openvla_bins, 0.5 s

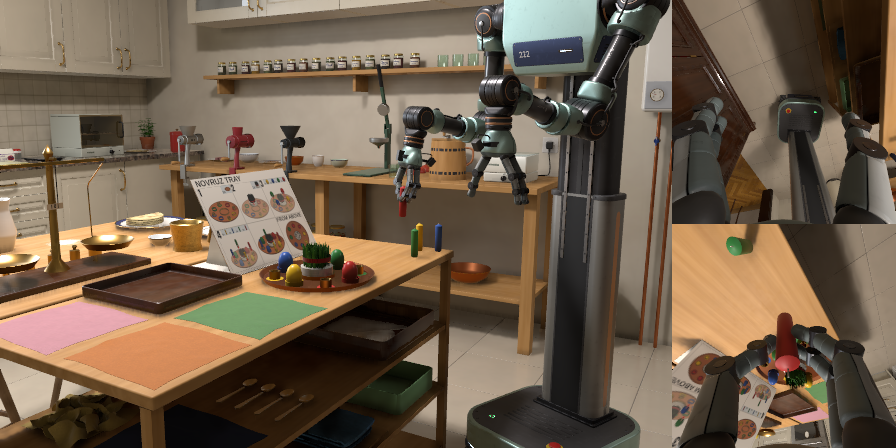R 198 -81 1913, -18 98 9, 43 16 -89, 13, tips 0 -15 145, 12 16 146, -12 14 146. L 368 -68 1490, 0 98 18, -57 -14 81, 126, tips 0 75 145, 12 -74 147, -12 -74 147. Base. Camera 1226, 0 -98 -18

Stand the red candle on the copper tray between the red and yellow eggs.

136 135 115 129 121 128 0 128 128 128 128 128 128 128 128 128 128 128 128 128 128 128 255 128 128 128 128 128 128 128 128 128 128 128 128
